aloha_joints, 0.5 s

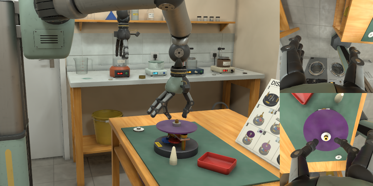R joints 97 40 -115 106 -69 0 -25, 494 -217 999, -1 -1 -100, -100 0 1, 43, tips 0 -31 145, 23 102 129, 0 29 147, -23 102 129. L joints -21 129 8 116 -58 25 -137, 440 429 1165, 0 0 -100, 0 -100 0, 126, tips 0 76 145, 23 -74 147, 0 -74 147, -23 -74 147. Torso joints 877. Base. Camera 59 -1200 1320, 28 94 -22, 96 -28 1
[-0.358, 2.254, 0.148, 2.022, -1.017, 0.442, -2.384, 1.00, 0.000, 0.076, 0.145, 0.023, -0.074, 0.147, 0.000, -0.074, 0.147, -0.023, -0.074, 0.147, 1.696, 0.704, -2.012, 1.854, -1.205, -0.004, -0.441, 0.34, 0.000, -0.031, 0.145, 0.023, 0.102, 0.129, 0.000, 0.029, 0.147, -0.023, 0.102, 0.129, 0.877, 0.000, 0.000, 0.000]

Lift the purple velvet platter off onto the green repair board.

[-0.357, 2.254, 0.147, 2.022, -1.018, 0.442, -2.384, 1.00, 0.000, 0.076, 0.145, 0.023, -0.074, 0.147, 0.000, -0.074, 0.147, -0.023, -0.074, 0.147, 1.643, 0.690, -2.027, 1.820, -1.166, -0.042, -0.461, 0.26, 0.000, -0.026, 0.145, 0.023, 0.102, 0.129, 0.000, 0.024, 0.147, -0.023, 0.102, 0.129, 0.877, 0.000, 0.000, 0.000]
